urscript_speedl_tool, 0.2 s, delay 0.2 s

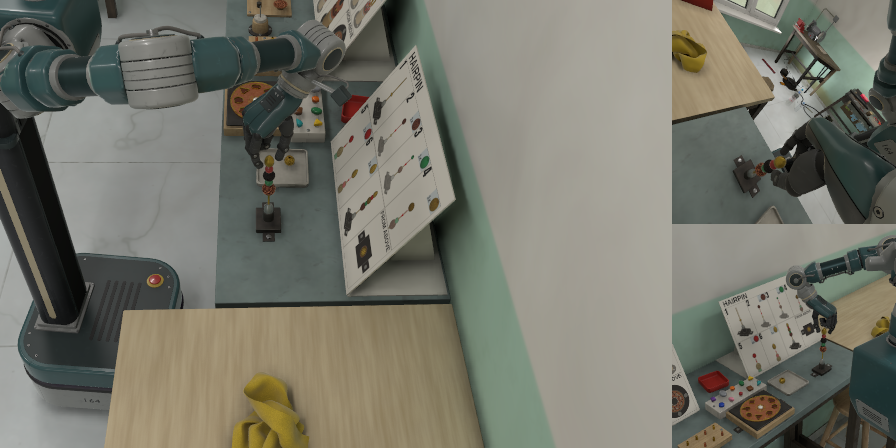R -49 894 940, 1 100 -1, -83 0 -56, 14, tips 15 27 125, 15 67 126, 6 43 74, -10 40 66, -21 39 59. Base. Camera 1069, 6 75 66, 100 -8 0

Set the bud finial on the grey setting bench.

speedl(in_tool([-0.003, 0.001, 0.002, -0.01, -0.01, 2.05]), a=5)
rq_move(219)
set_thumb([0.000, 0.000, 0.000])
set_index([0.000, 0.000, 0.000])
set_middle([0.000, 0.000, 0.000])
set_ring([0.000, 0.000, 0.000])
set_little([0.000, 0.000, 0.000])
set_base([0.000, 0.000, 0.00])
